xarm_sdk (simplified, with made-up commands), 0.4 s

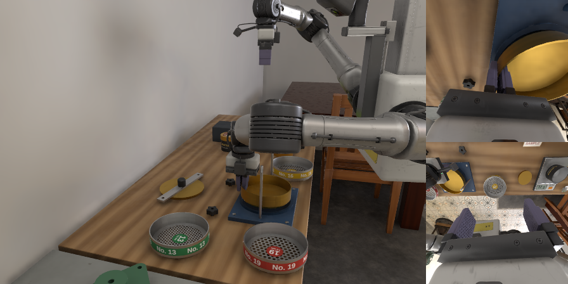R 406 -192 415, 0 0 -100, 0 -100 0, 94. L 462 80 57, 1 0 -100, -99 16 -1, 5. Base. Camera 408 1016 524, 14 -93 -33, -99 -15 -2
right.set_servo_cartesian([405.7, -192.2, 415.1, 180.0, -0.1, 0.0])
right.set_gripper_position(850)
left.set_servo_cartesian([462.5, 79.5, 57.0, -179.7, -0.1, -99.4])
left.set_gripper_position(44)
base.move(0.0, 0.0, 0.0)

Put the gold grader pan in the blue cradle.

right.set_servo_cartesian([405.7, -192.3, 415.0, 180.0, 0.0, 0.0])
left.set_servo_cartesian([461.4, 79.7, 42.8, -179.7, -0.1, -99.5])
left.set_gripper_position(270)
